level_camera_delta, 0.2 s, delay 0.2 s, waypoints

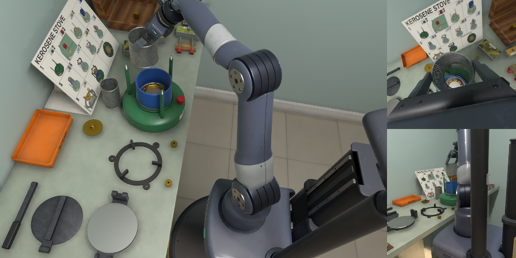R -105 703 812, -60 78 20, 31 0 95, 101. Base. Camera 1035, 8 84 54, 100 -9 0

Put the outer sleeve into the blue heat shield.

R537539450500487501495 B500500500
